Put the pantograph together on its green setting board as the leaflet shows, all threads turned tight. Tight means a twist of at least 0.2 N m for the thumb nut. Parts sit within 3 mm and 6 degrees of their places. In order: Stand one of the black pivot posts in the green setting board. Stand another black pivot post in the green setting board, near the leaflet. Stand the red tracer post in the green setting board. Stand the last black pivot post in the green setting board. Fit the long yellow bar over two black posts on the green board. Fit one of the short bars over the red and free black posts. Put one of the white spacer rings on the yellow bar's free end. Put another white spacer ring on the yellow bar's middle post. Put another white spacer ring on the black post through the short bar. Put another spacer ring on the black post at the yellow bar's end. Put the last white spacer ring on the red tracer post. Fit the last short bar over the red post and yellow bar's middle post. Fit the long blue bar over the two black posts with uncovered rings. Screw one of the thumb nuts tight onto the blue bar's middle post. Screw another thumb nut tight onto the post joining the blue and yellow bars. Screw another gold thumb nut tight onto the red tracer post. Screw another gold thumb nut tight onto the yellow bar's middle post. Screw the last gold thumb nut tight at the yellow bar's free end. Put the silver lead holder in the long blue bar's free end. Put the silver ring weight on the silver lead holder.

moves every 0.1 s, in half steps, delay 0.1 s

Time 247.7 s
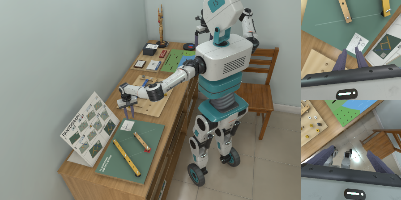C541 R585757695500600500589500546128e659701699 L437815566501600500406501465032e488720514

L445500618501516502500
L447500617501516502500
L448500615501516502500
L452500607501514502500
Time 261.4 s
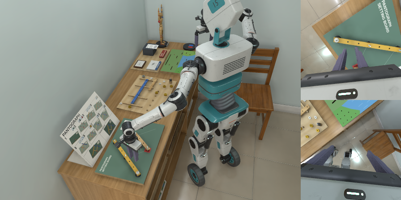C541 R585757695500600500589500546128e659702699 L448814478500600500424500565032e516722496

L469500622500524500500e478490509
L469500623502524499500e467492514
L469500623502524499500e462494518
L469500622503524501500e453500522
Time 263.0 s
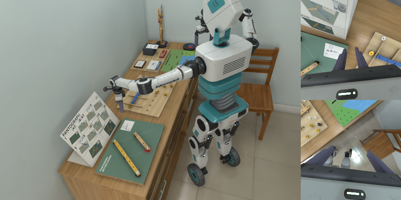C541 R585757695500600500589500546128e659702699 L421815587501600500488500599032e473724534

L470500619501524502500
L471500616501524502500e475508612
L474502600501520502500
L478502581501516502500
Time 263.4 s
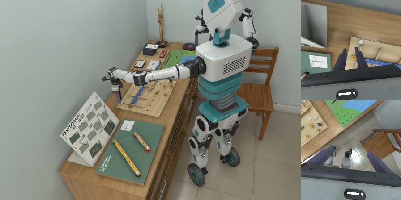C541 R585757695500600500589500546128e659702699 L414815613501600500506500600032e466727558

L487510551501510502500
L492514527501504502500
L494514511501502502500
L497510503
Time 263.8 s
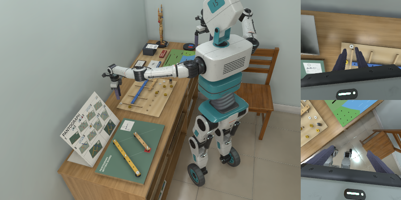C541 R585757695500600500589500546128e659702699 L412817623500600500512500599032e465730573

L500506500
L500502500
hold
hold
L500516500
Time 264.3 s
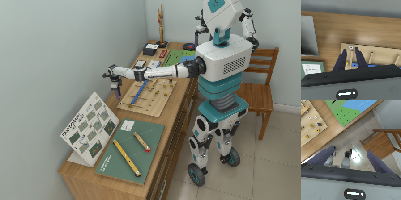C541 R585757695500600500589500546128e659702699 L412818623500600500512500599032e465731574

L500532500
L503546501499500498500
L501554502
L500550500
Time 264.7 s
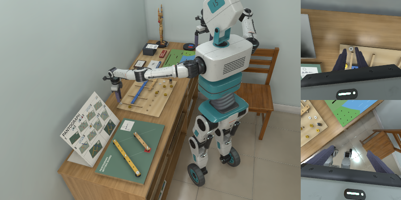C541 R585757695500600500589500546128e659702699 L412826623501600500512500599032e466734577

L500538500
L500522500
L500512500
hold
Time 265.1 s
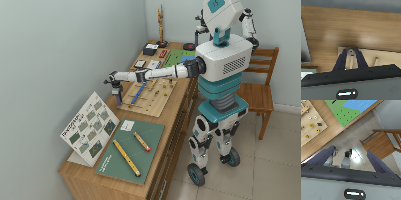C541 R585757695500600500589500546128e659702699 L412833623501600500512500599032e467738581

hold
L500500500500500500482
hold
hold
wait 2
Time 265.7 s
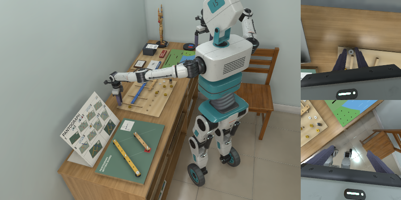C541 R585757695500600500589500546128e659702699 L412834623501600500512500599024e467739581

hold
hold
L498500501500500500492
hold
L500500500
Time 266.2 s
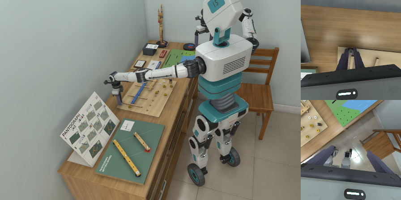C541 R585757695500600500589500546128e659702699 L412834623501600500512500599019e467739581

hold
L500498500
L500488500
L501476497
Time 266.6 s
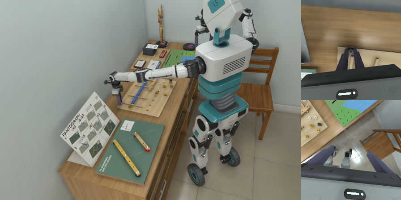C541 R585757695500600500589500546128e659702699 L412833623501600500512500599019e467739581

L502458488
L505444476500502500500
L510438450500506500500
L512442426500508500500
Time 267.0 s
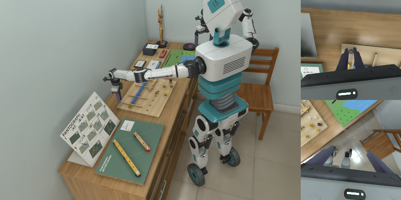C541 R585757695500600500589500546128e659702699 L413821618499600500515500599019e465731568

L517456400499508498500
L520470383499510498500
L522486376501512497500
L523496373499512498500
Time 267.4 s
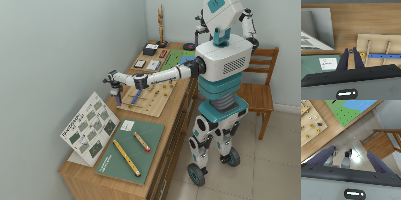C541 R585757695500600500589500546128e659702699 L416814596499600500521500598019e467726549

L522500372499512498500
L520500372499512498500e547488411
L520500372499512498500e550492418
L521500374500512500500e554490427
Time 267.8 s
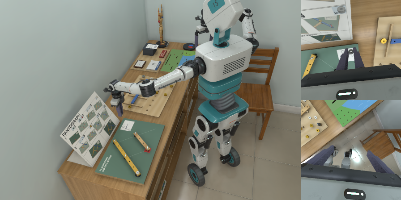C541 R585757695500600500589500546128e659702699 L421814568500600500530500595019e477723527

L521502374500512500500e554490436
L523502373499512498500e553492445
L523500373499512498500e555496449
L520500372500512500500
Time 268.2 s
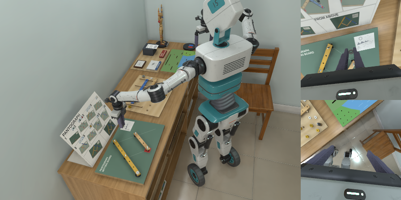C541 R585757695500600500589500546128e659702699 L426814540500600500539500592019e489721512

L520500372498512501500
L520500372498512501500
L521500374500512500500e537506476
L521500380500510500500e530518479
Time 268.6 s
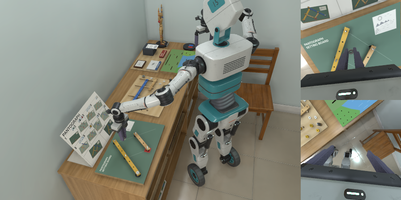C541 R585757695500600500589500546128e659701699 L430814511500600500547500588019e500720504

L518502397498510501500
L514506418497508499500
L508512447497506499500
L504516472
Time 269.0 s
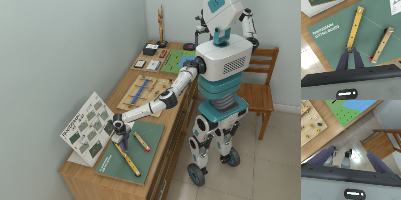C541 R585757695500600500589500546128e659701699 L434815490500600500553500585019e505723501

L502516488
L499512498
hold
hold
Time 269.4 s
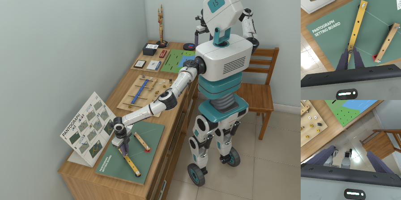C541 R585757695500600500589500546128e659701699 L434818488500600500554500584019e504725501

hold
L498502501
L496504502
L493506505
L493506505
L493508505
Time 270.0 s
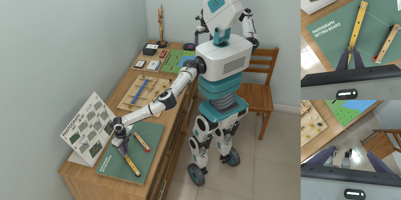C541 R585757695500600500589500546128e659701699 L434819489500600499554500584019e503725502

L496508506503500501500
L495506504
L496506502500500500500
L499508503
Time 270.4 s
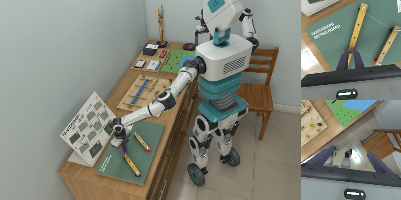C541 R585757695500600500589500546128e659701699 L432820489499600501554500584019e502727503

L501510502
L500510500
L500510500
L500510500
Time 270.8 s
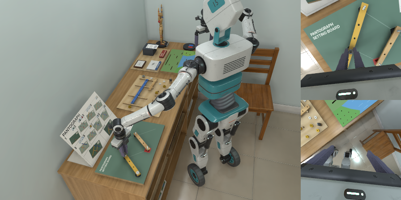C541 R585757695500600500589500546128e659701699 L432823490500600500554500584019e501728503

L499510498
L499510498
L500510500
L500510500
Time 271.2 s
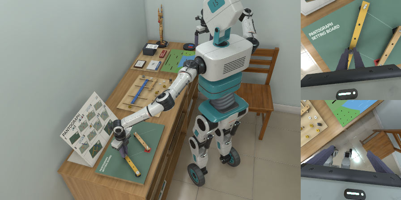C541 R585757695500600500589500546128e659701699 L432825490500600500554500584019e500729504

L500510500
L500508500
hold
hold
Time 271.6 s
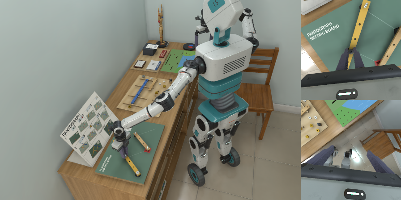C541 R585757695500600500589500546128e659701699 L432827490500600500554500584019e500730504

L500502500500500500513
hold
hold
hold
hold
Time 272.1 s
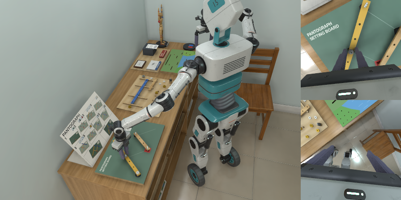C541 R585757695500600500589500546128e659701699 L432827490500600500554500584032e500730504

hold
L500494500
L500484500
L501470502
L500458506500502500500e511480491
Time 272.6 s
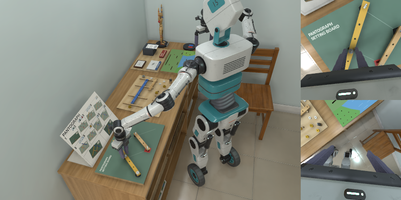C541 R585757695500600500589500546128e659701699 L432824490500600500554500584032e500729504

L500456522500504500500e515482489
L500462541500508500500e510476492
L498474568500512500500e503478497
L499488591502516499500
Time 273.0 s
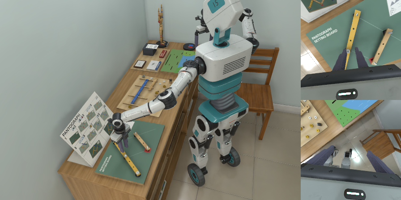C541 R585757695500600500589500546128e659702699 L432815497499600500558501582032e503724502

L499498611502520499500
L498500620499524498500
L498500624500524500500e473494518
L500500624502524499500e466502523
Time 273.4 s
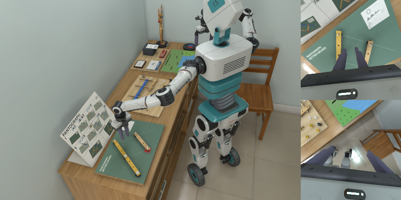C541 R585757695500600500589500546128e659702699 L432815525499600500572501570032e499720504

L500500624502524499500e463506526
L498500624500524500500e457508533
L498500624500524500500
L498500624502522499500
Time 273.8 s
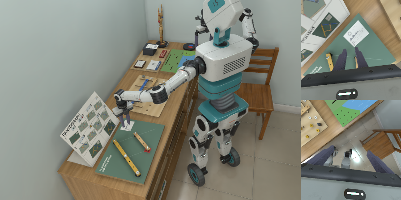C541 R585757695500600500589500546128e659702699 L432814553499600500584501555032e489721512

L499500622502522499500
L499500622500524500500
L499500622500524500500
L497500618502522499500
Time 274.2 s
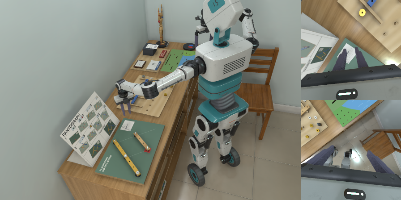C541 R585757695500600500589500546128e659702699 L432814577500600500591500541032e480722522

L498502605502520499500
L499504585500516500500
L499508561501512502500
L498512536
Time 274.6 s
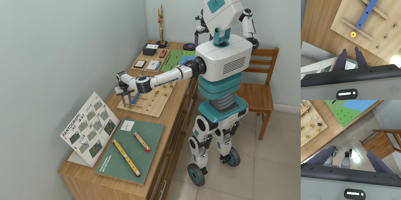C541 R585757695500600500589500546128e659702699 L431816599500600500596500527032e470725540

L498512516500504500500
L500512504500502500500
hold
hold
